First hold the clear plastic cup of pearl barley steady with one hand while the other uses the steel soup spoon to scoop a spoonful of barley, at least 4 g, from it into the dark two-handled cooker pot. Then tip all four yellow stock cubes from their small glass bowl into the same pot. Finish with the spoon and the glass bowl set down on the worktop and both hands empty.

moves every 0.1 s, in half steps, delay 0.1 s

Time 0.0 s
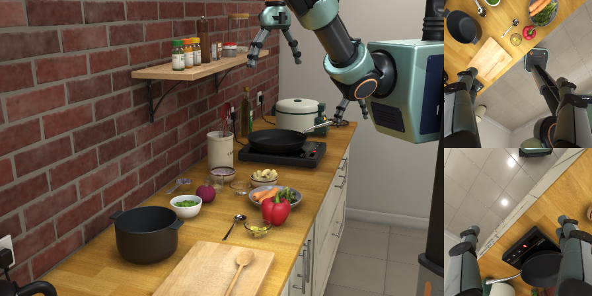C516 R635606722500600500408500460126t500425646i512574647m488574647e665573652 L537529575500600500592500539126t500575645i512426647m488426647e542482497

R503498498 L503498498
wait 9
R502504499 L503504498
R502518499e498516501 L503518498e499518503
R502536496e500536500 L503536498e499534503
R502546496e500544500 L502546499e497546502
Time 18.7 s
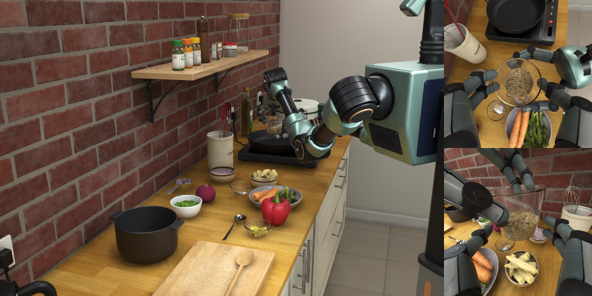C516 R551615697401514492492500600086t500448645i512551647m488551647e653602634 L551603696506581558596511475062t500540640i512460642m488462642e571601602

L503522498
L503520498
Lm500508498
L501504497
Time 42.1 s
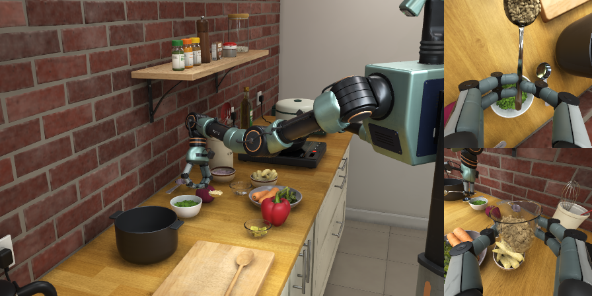C516 R553619700404526493489484598057t500462646i512537647m488535647e653600636 L473643620494591460423470443003t500511630i512492631m488492630e530591585

R500482486482502512500 L442472435497536502500
R500482486480502513500 L441466433496532501500
R498482487483502514500 L439464437496528498500
R501488490 L435468438495524496500
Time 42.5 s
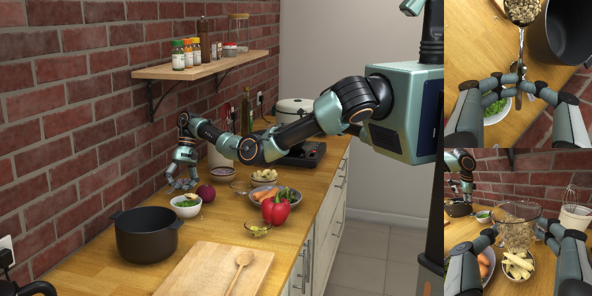C516 R552616697402516492492497600057t500462646i512537647m488535647e653601635 L460638607484590461412469465003t500511630i512492631m488491630e525595573

R504494495497500502500 L433474439494520494500
L438482443494516494500
L445490450494514494500
L454496456494512494500
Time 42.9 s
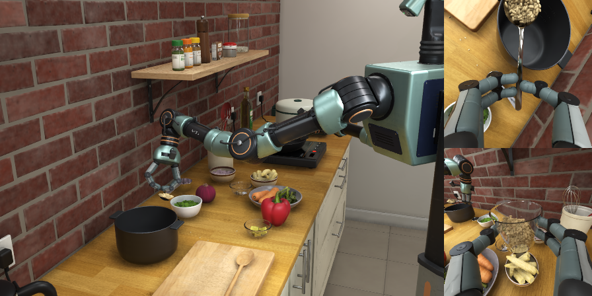C516 R551615696401514492492500600057t500462646i512537647m488535647e653602634 L446634595482590460407472479003t500511630i512492631m488491630e519589568

L464498464495510496500
L479498476
R503496498
hold
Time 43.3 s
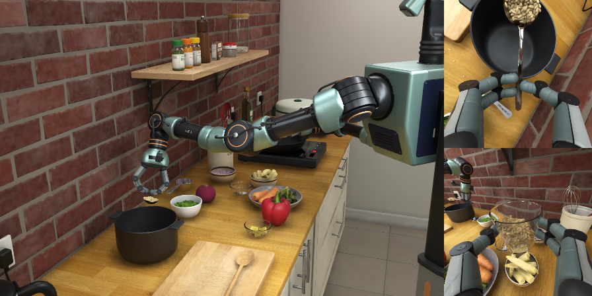C516 R551615696401514492492500600057t500462646i512537647m488535647e653602634 L439634589482589458405474485003t500511630i512492631m488491630e516583568

hold
hold
hold
L506496498
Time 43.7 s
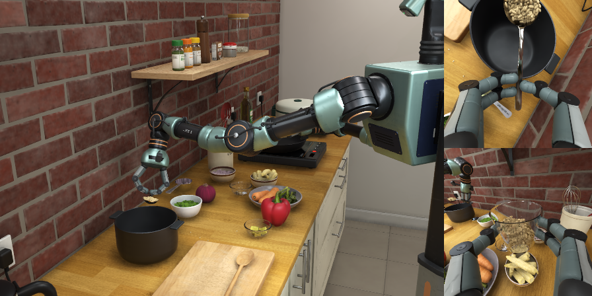C516 R551615697401514492492500600057t500462646i512537647m488535647e653602634 L439634589482589458405474485003t500511630i512492631m488491630e516583568

hold
hold
L506496498
hold
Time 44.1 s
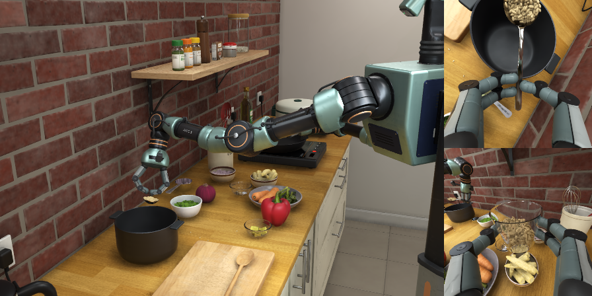C516 R551615697401514492492500600057t500462646i512537647m488535647e653602634 L439634589482589458405474485003t500511630i512492631m488491630e516583568

hold
hold
hold
L499492496511496509500
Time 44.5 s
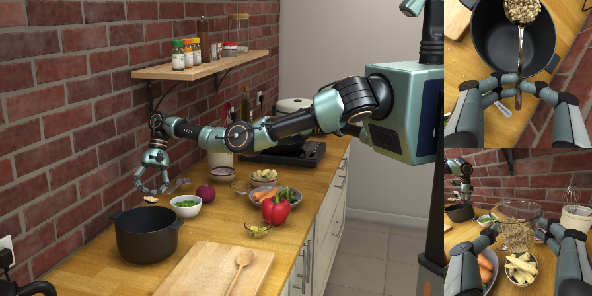C516 R551615697401514492492500600057t500462646i512537647m488535647e653602634 L439634589482589458405474485003t500511630i512492631m488491630e516583568

L493488493521492520500
L488488489527490526500
L489488491527488526500
L490488492526488524500
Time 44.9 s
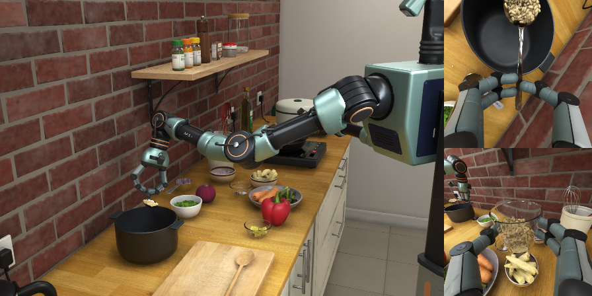C516 R551615696401514492492500600057t500462646i512537647m488535647e653602634 L436633588471591470411463475003t500511630i512492631m488491630e515589558

L489488495526490524500
L493486493524490525500
L496486491523490528500
L498486487523490528500
